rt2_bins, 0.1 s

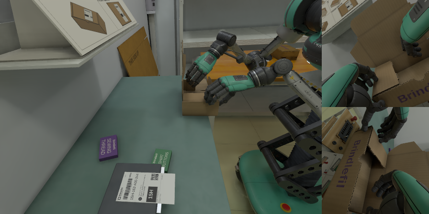R 537 -86 865, 51 -22 -83, 39 92 -1, 30, tips 15 25 124, 21 72 125, 4 68 125, -13 69 121, -27 71 110. L 474 78 864, 46 -7 -89, -89 -10 -45, 42, tips 16 -23 124, 22 -82 125, 2 -79 126, -13 -72 122, -27 -74 109. Base. Camera 604 647 1201, 11 -84 -54, -99 -9 -7

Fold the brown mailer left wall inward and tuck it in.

0 125 142 136 133 138 134 115 128 128 128 128 129 128 128 129 128 128 130 128 128 129 128 128 128 128 128 128 128 182 128 128 128 128 128 128 128 128 128 128 128 128 128 128 128 128 128 128
